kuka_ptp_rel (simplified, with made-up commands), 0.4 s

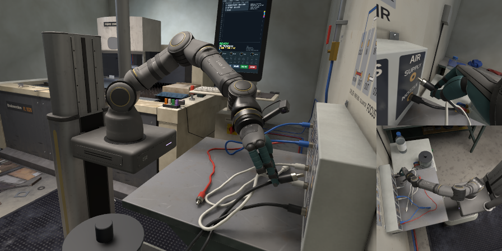R joints -28 49 -58 91 -28 21 121, 603 -245 105, 54 -25 -80, -6 -96 26, 0, tips 13 30 105, 14 46 106, 5 38 53. Torso joints 504. Base. Camera 633 -671 318, -41 87 -28, 90 44 3

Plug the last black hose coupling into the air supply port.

PTP_REL {A1 2.01, A2 1.21, A3 1.31, A4 -2.29, A5 0.55, A6 0.31, A7 -0.39}
SET_middle({middle_x 0.0, middle_y -0.2, middle_z 1.0})
